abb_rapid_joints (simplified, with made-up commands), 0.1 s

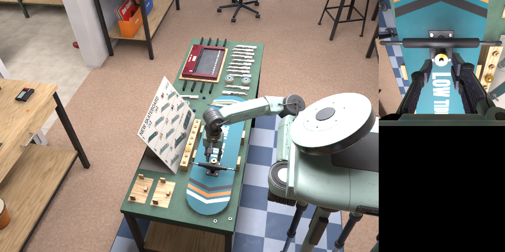R joints 95 110 -65 125 -60 97 -53, 537 -148 134, 1 0 -100, 100 -1 1, 37. Torso joints 600. Base. Camera 336 786 1346, 21 -66 -72, -97 -24 -7
MoveAbsJ [94.7,110.4,-65.5,124.6,-59.6,96.8,-53.3], v10, fine, tool0;
g_MoveTo 36.6;
Set_torso [600.3];
Set_base [0.0,0.0,0.0];

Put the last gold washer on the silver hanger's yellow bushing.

MoveAbsJ [93.0,109.7,-68.2,118.9,-62.3,98.1,-57.8], v300, fine, tool0;
g_MoveTo 39.6;
